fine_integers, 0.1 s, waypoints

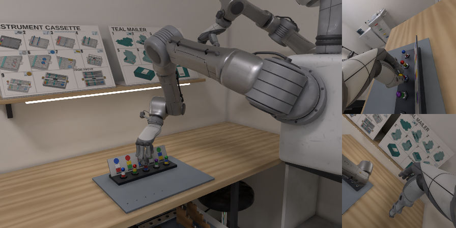R 545 -140 451, 0 0 -100, 100 0 0, 104, tips 9 -10 133, 25 112 135, 7 113 135, -11 113 131. L 642 140 62, 0 0 -100, 30 -95 0, 8, tips 17 -39 134, 25 -62 135, 7 -63 135, -11 -44 68. Base. Camera -158 824 497, 67 -70 -23, -73 -69 -2
54485,-14044,45145,-22195,-22204,25,10370,876,-1000,13306,2490,11226,13491,653,11269,13534,-1139,11309,13134,64189,14031,6230,-31039,-4792,15,762,1662,-3870,13393,2538,-6228,13514,667,-6276,13521,-1074,-4370,6841,0,0,0

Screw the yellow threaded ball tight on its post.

54442,-14098,45181,-22204,-22214,25,10370,877,-993,13308,2491,11221,13493,655,11266,13535,-1140,11305,13136,64164,14009,6242,-31235,3164,52,0,1663,-4429,13195,2496,-5979,13469,656,-5981,13426,-1074,-4371,6540,27,-4,0
